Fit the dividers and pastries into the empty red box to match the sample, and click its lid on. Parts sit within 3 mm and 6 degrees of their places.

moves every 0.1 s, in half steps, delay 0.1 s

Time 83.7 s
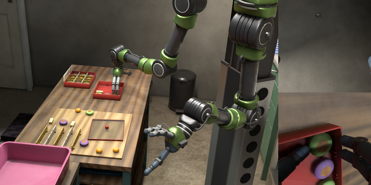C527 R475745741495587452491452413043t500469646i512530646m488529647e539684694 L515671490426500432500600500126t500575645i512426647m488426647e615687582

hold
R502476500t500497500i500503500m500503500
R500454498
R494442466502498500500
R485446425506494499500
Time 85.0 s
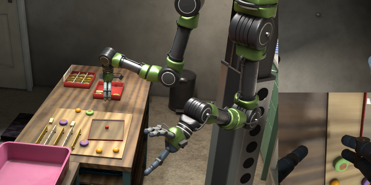C527 R465734699501594466503466406049t500467646i512532646m488532647e547687678 L516671490427500432500600500126t500575645i512426647m488426647e615687582

R470498362518484502500
R472498362518482502500
R472498362516482502500
R472498362516482504500
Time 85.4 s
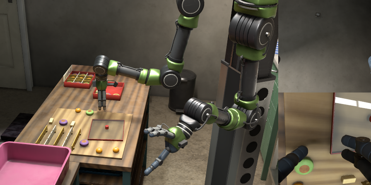C527 R459734676503597477513476404049t500467646i512532646m488532647e546687674 L516671490427500432500600500126t500575645i512426647m488426647e615687582

R470498362516484504500
R472498362515484506500
R470498362515484506500
R472498362513484505500
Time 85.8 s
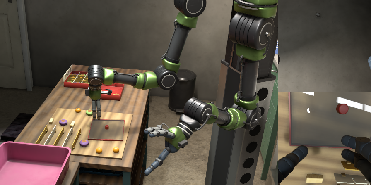C527 R453734652503599487523487404049t500467646i512532646m488532647e539686667 L516671490427500432500600500126t500575645i512426647m488426647e615687582

R472500362513486505500
R471504366511488505500
R473512375509490504500
R479520388507490504500
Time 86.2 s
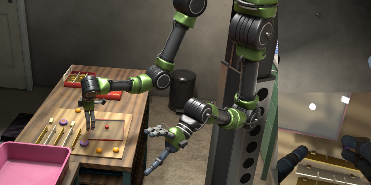C527 R448735629501600496531496405049t500467646i512532646m488532647e530682657 L516671490427500432500600500126t500575645i512426647m488426647e615687582

R484530416505492503500
R490536444
R496528472502498500500
hold
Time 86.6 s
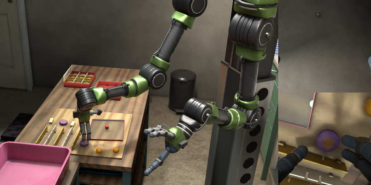C527 R445740615500600500535500406049t500467646i512532646m488532647e523676647 L516671490427500432500600500126t500575645i512426647m488426647e616687582

hold
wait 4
R499498504
hold
hold
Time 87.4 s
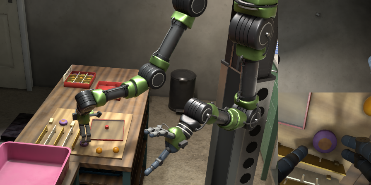C527 R445741614500600500535500406049t500467646i512532646m488532647e522676646 L516671490426500432500600500126t500575645i512426647m488426647e616687582

hold
R502500502
R502504500
R504508501
R504512501
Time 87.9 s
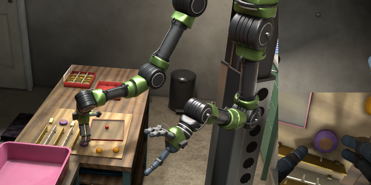C527 R444742615500600500535500406049t500467646i512532646m488532647e522676646 L516671490426500432500600500126t500575645i512426647m488426647e616687582

R504514501
R502514500
R502512500
R500512500
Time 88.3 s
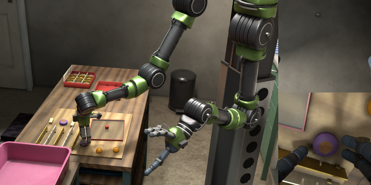C527 R445744615500600500535500406049t500467646i512532646m488532647e522675646 L516671490426500432500600500126t500575645i512426647m488426647e616687582

R502514502
R502514502
hold
hold
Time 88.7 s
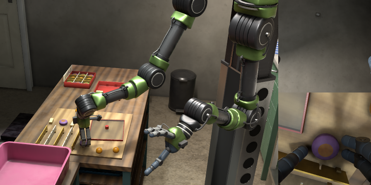C527 R445747614500600500535500406049t500467646i512532646m488532647e521675646 L516671490426500432500600500126t500575645i512426647m488426647e616687582

hold
R502500500t500503500i500498500m500497500
Rt500505500i500496500m500495500
Rt500505500m500495500
Rt500505500i500496500m500495500
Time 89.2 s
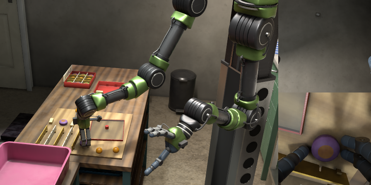C527 R445747614500600500535500406045t500469646i512531646m488530647e521675646 L516671490426500432500600500126t500575645i512426647m488426647e616687582

Rt500505500i500496500m500495500
Rt500505500i500496500m500495500
Rt500500499i500496501m500500499
Rt500502499i500501500m500499499
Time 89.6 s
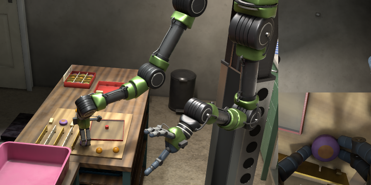C527 R445747614500600500535500406036t500473646i512527646m488526647e521675646 L516671490426500432500600500126t500575645i512426647m488426647e616687582

R502498502t500505499i500499500m500497499
R501478504
R500454508t500504500m500496500
R503438542500498500500i500497499
